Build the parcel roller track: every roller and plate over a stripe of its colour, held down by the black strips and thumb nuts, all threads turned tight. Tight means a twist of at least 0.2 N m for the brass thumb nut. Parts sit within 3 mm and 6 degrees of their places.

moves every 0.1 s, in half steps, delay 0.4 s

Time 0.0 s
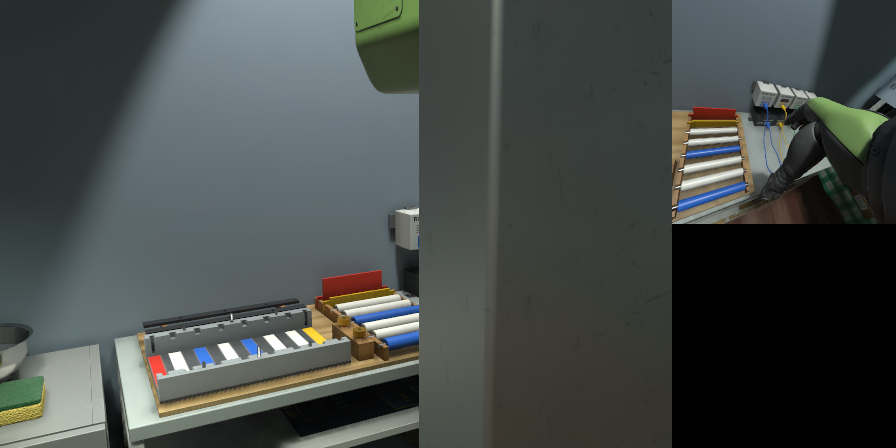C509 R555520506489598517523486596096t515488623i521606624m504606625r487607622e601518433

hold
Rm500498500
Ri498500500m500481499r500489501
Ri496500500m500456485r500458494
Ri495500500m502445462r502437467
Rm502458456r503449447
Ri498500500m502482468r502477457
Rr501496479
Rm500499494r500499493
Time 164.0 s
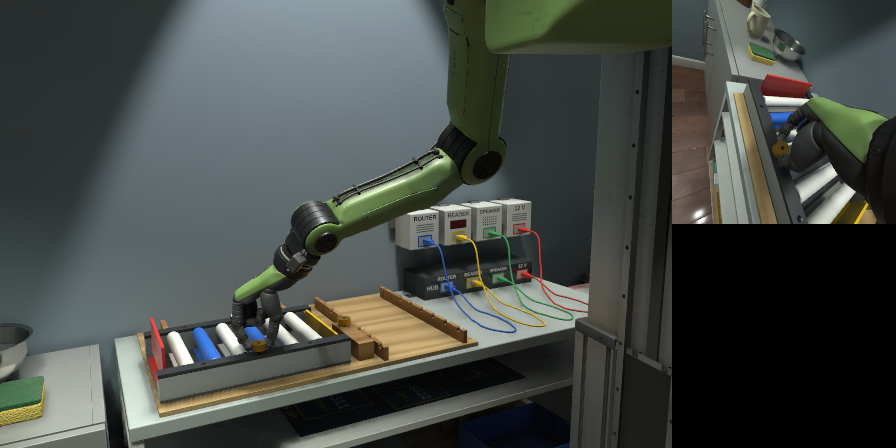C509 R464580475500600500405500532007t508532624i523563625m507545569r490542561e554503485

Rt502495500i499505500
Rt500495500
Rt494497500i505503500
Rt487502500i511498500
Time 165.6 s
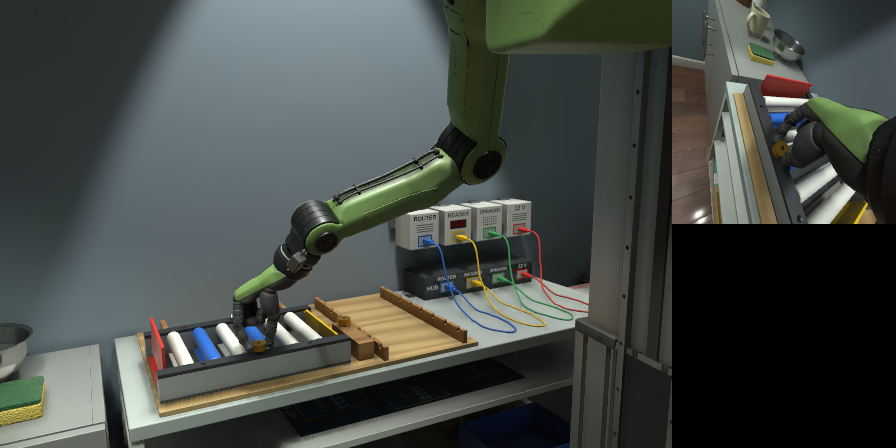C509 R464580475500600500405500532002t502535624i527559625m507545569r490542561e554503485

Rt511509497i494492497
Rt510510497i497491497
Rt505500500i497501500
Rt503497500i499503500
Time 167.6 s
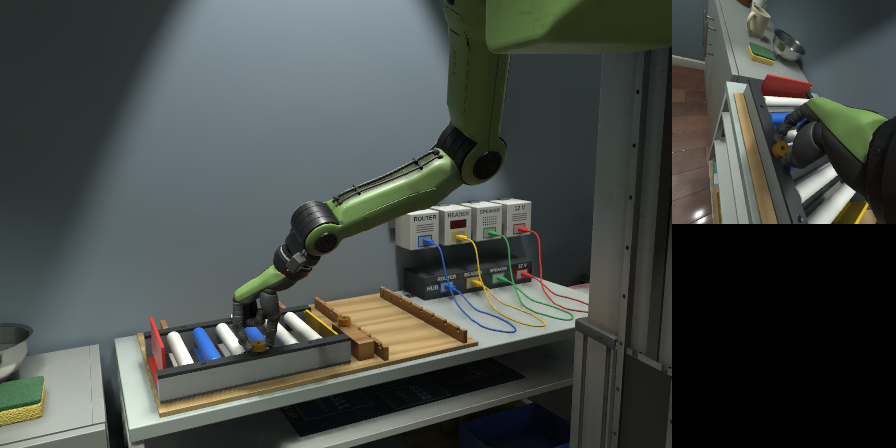C509 R464580475500600500405500532003t503534624i527560625m507545569r490542561e554503485

Rt509510497i496491497
Rt507510497
Rt503498499i499502500
Rt501495499i499505500
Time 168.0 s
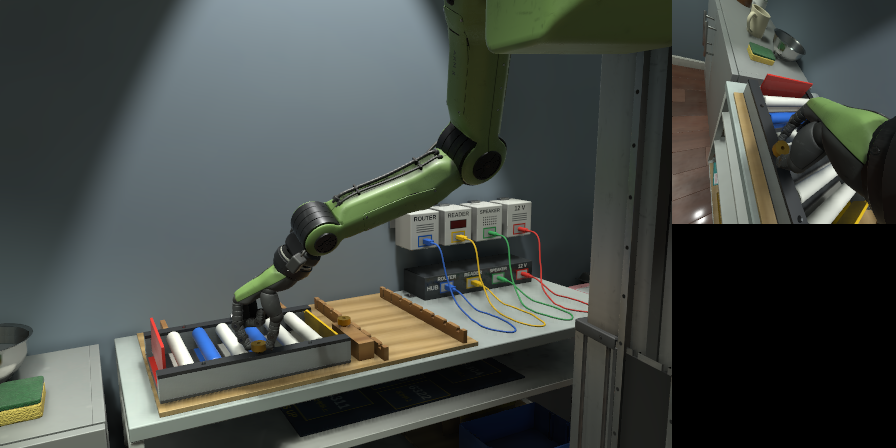C509 R464580475500600500405500532009t511530624i519564625m507545569r490542561e554503485

Rt499495500i500504500
Rt493498500i506502500
Rt487502500i513498500
Rt484507500i515494500
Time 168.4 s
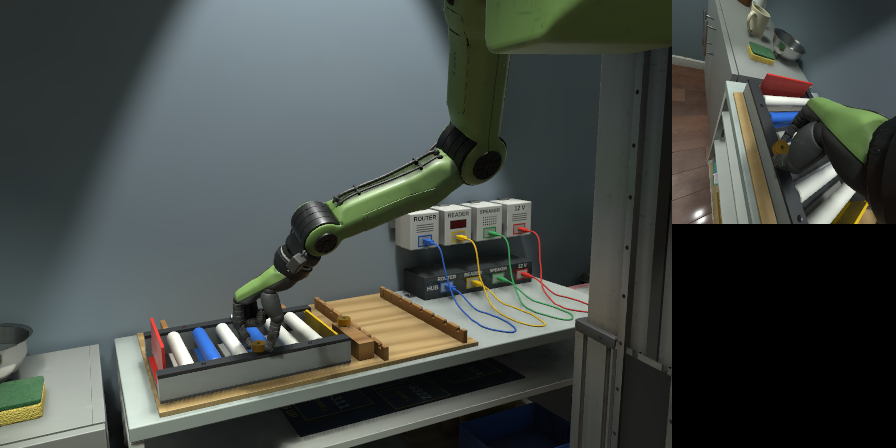C509 R464580475500600500405500532012t516529624i515566625m507545569r490542561e554503485

Rt489508500i511492500
Rt497509500i503491499
Rt505510499i496490498
Rt508510499i493490498
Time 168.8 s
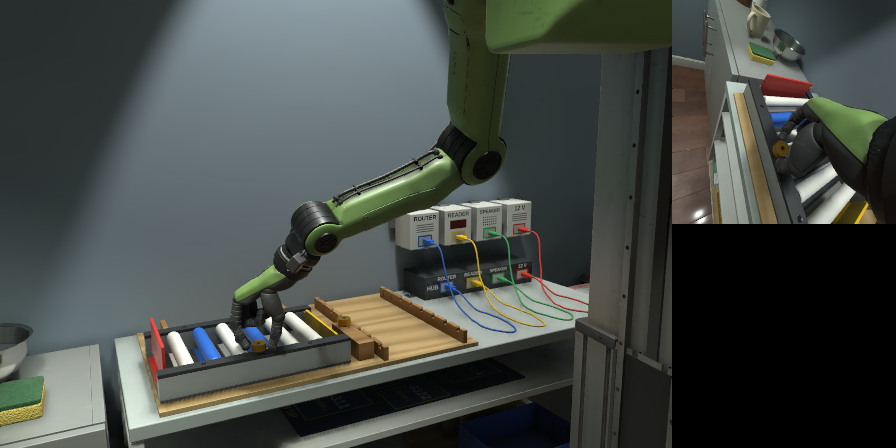C509 R464580475500600500405500532015t507527624i524568625m507545569r490542561e554503485

Rt508506500i495494499
Rt508505499
Rt509505499i495495497
Rt510505498i494495497
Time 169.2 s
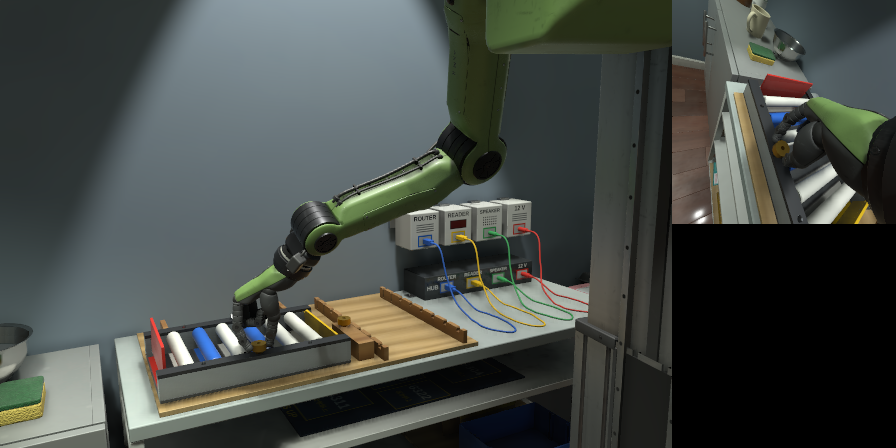C509 R464580475500600500405500532000t501536624i529558624m507545569r490542561e554503485

Rt511505498i494495497
Rt511506497i494494497
Rt511508497i494493497
Rt510509497i494492497
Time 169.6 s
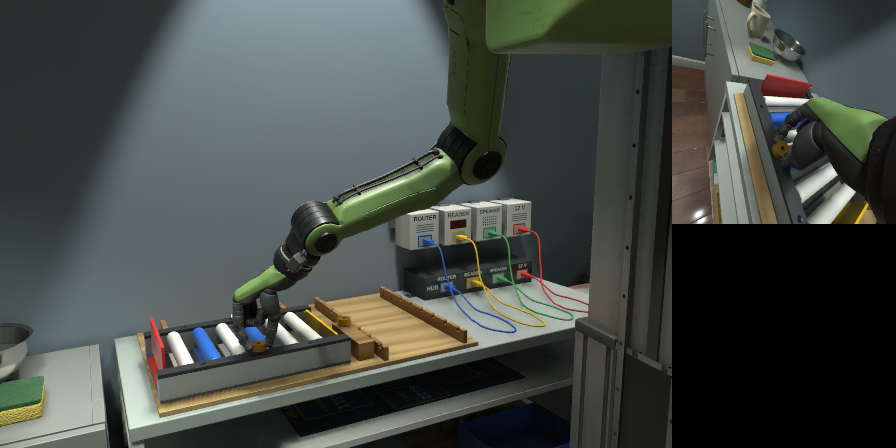C509 R464580475500600500405500532003t504534624i526560625m507545569r490542561e554503485

Rt509510498i497491498
Rt504499500i498502500
Rt502496500i499504500
Rt501496500i499505500
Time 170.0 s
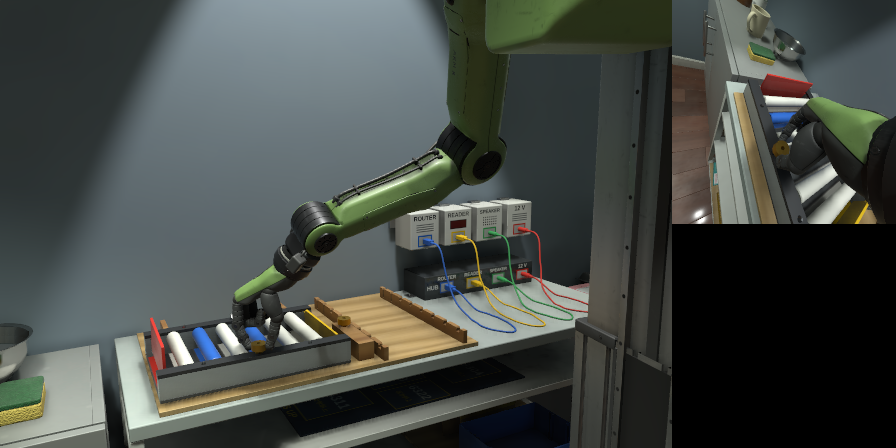C509 R464580475500600500405500532010t513530624i517564625m507545569r490542561e554503485

Rt496497500i504503500
Rt489501500i511500500
Rt484505500i515495500
Rt486508500i513493500
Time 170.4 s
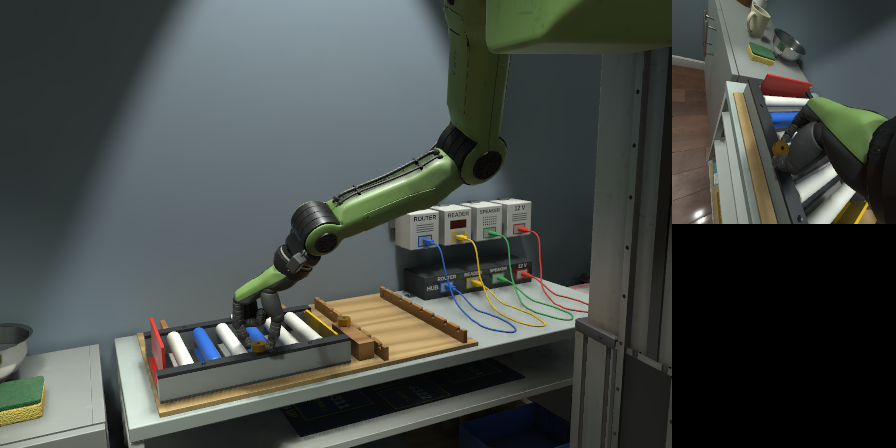C509 R464580475500600500405500532014t516527624i515567625m507545569r490542561e554503485

Rt494508500i506492500
Rt502510499i498491498
Rt508510499i494489498
Rt509507499i494492498
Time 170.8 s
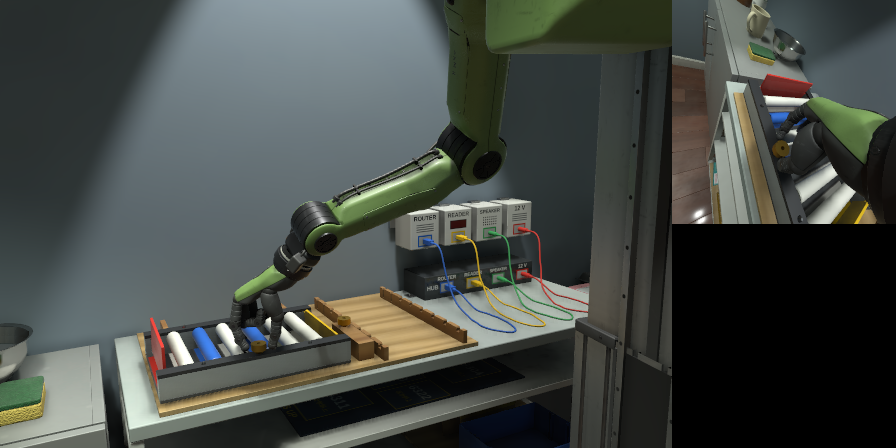C509 R464580475500600500405500532012t503528624i528566625m507545569r490542561e554503485

hold
Rt508505499i495494498
Rt510505498i495494497
Rt511505498i494495497
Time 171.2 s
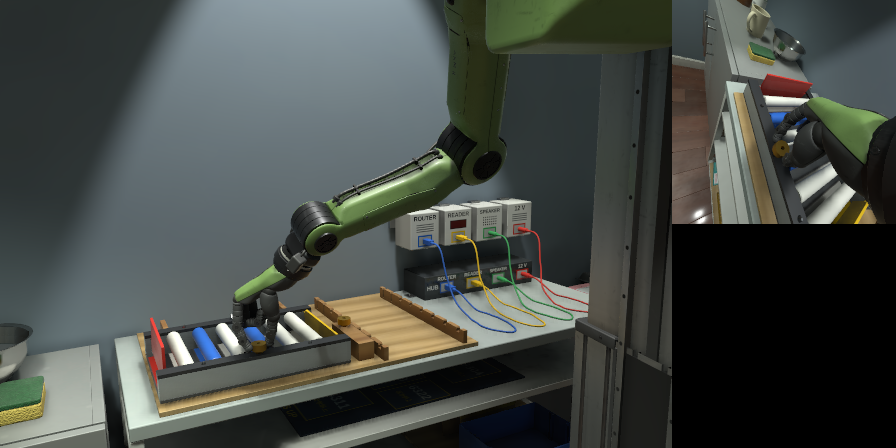C509 R464580475500600500405500532001t502536624i529559625m507545569r490542561e554503485

Rt512506498i494494497
Rt512508497i493493497
Rt511509497i494492497
Rt510510497
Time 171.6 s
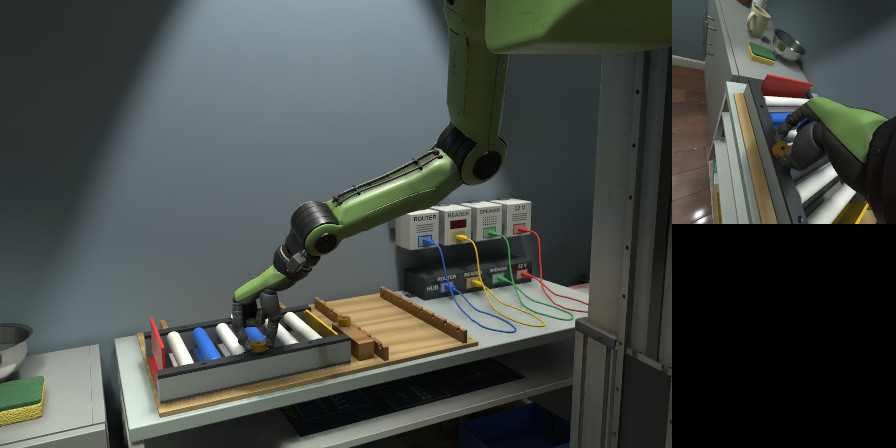C509 R464580475500600500405500532005t504533624i526561625m507545569r490542561e554503485

Rt505500500i497500500
Rt503498500i498503500
Rt502496500i499504500
R501500498t499497500i501503500
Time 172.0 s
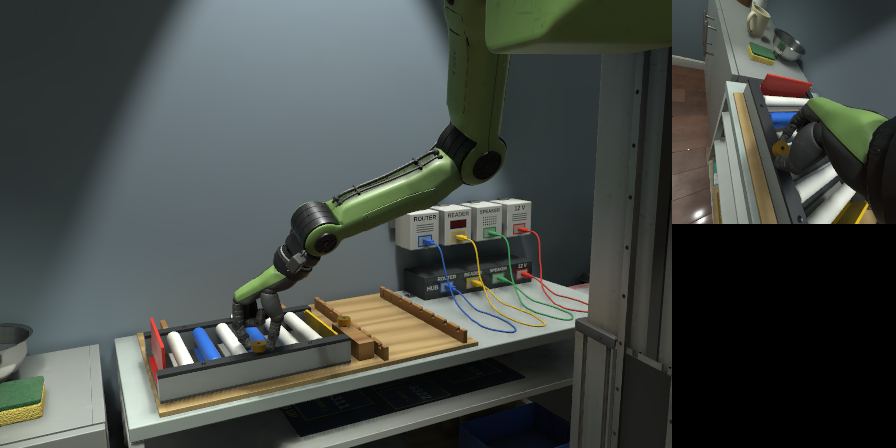C509 R464580475500600500405500532011t512529624i517565625m507545569r490542561e554503485

Rt492499500i508501500
Rt486504500i514497500
Rt485507500i515493500
Rt491509500i509492500
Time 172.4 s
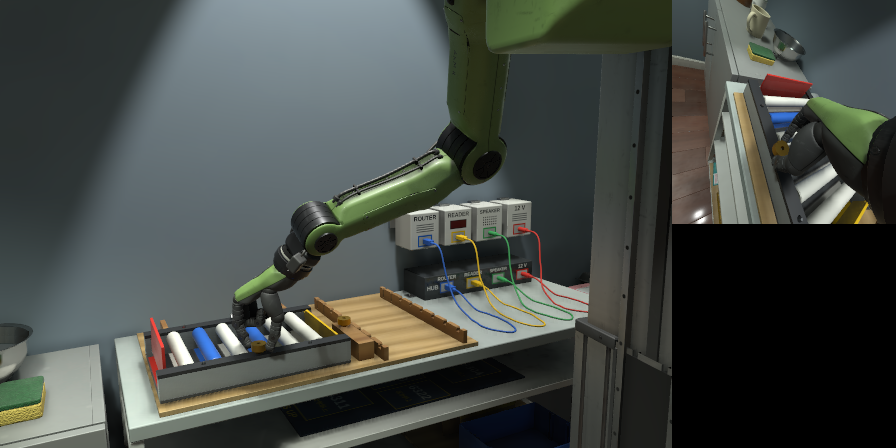C509 R464580475500600500405500532015t516526624i515568625m507545569r490542561e554503485

Rt499509499i501491499
Rt506510499i495490498
Rt508510498i494490497
Rt508506500i495494498
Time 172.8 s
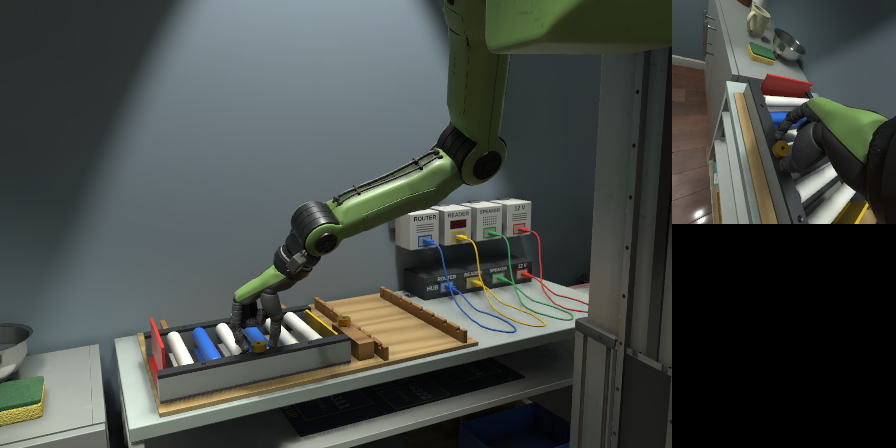C509 R464580475500600500405500532010t501530624i530565625m507545569r490542561e554503485

Rt508505500
Rt510505499i495495498
Rt510505498i494495497
Rt511506497i493494497
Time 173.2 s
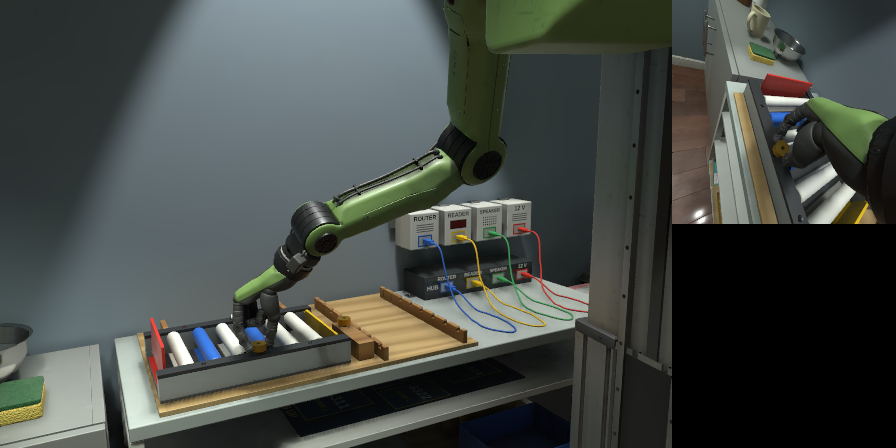C509 R464580475500600500405500532001t502536624i528559625m507545569r490542561e554503485

Rt511507497i493493497
Rt510508497i494492497
Rt509509497i495492497
Rt508510497
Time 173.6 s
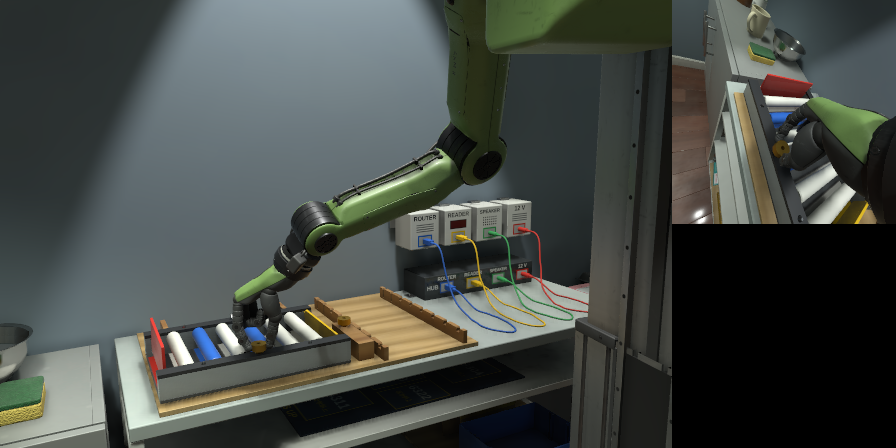C509 R464580475500600500405500532007t507532624i523563625m507545569r490542561e554503485

Rt503498500i498502500
Rt501495500i499505500
Rt500495500i500505500
Rt494497500i505503500
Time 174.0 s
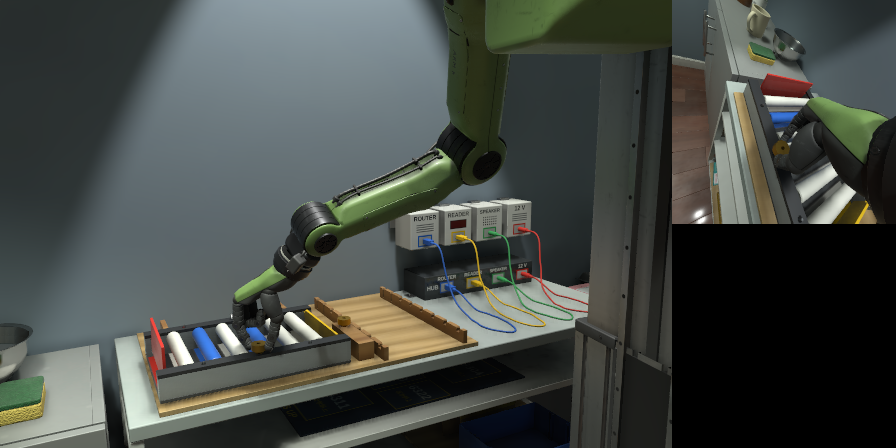C509 R464580475500600500405500532010t515530624i516564625m507545569r490542561e554503485

Rt488502500i512498500
Rt484506500i515494500
Rt488509500i512492500
Rt495509500i504492500
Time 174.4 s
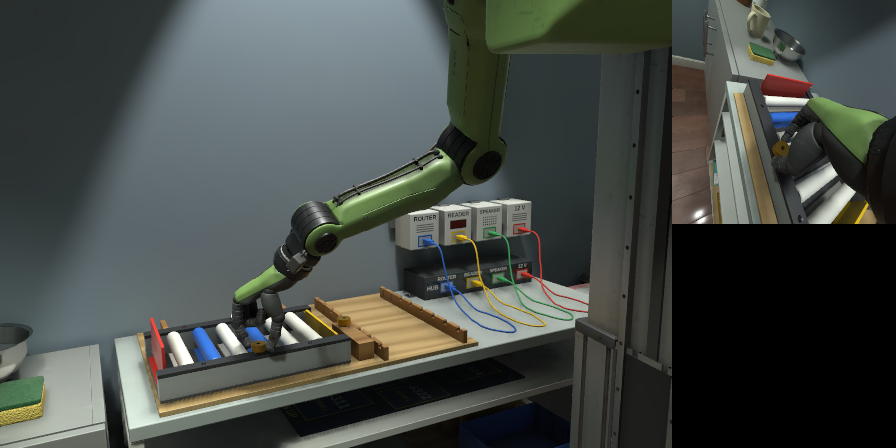C509 R464580475500600500405500532016t516526624i515569625m507545569r490542561e554503485

Rt504510499i497491498
Rt508510499i494489498
Rt509506499i495493498
hold
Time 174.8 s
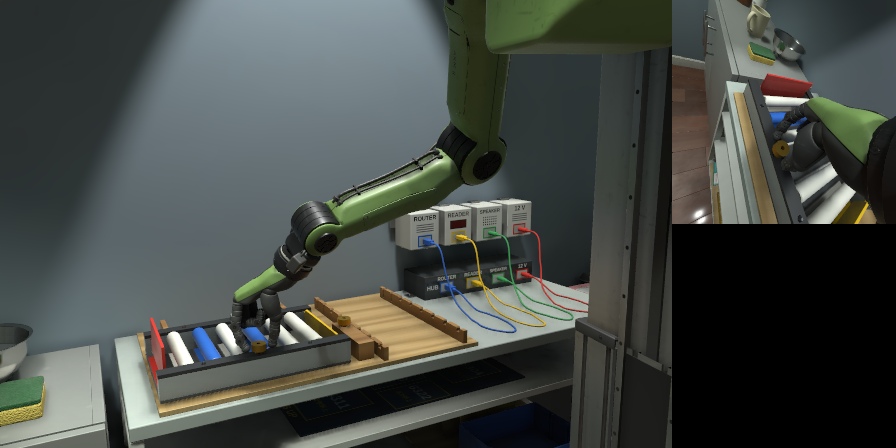C509 R464580475500600500405500532007t500532624i531563625m507545569r490542561e554503485

Rt509504499i495495497
Rt510505499i494495498
Rt511505498i493495497
Rt511506498i493494498
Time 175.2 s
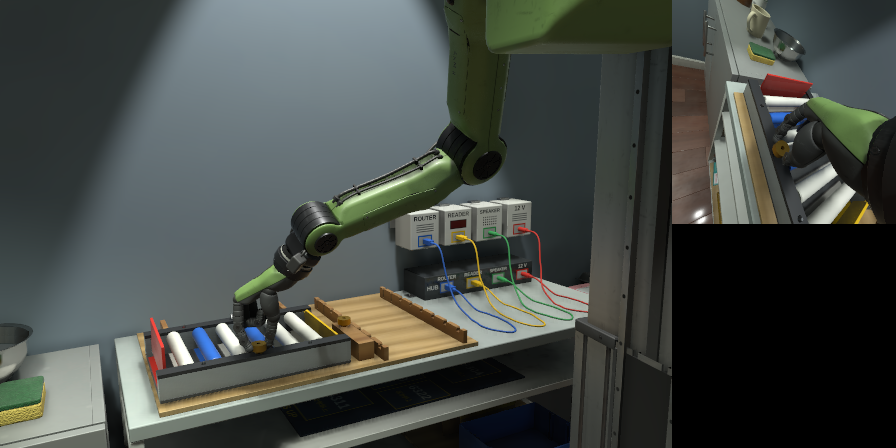C509 R464580475500600500405500532001t502536624i528559625m507545569r490542561e554503485

Rt512507497i494493497
Rt511509497i495492497
hold
Rt505500500i498501500
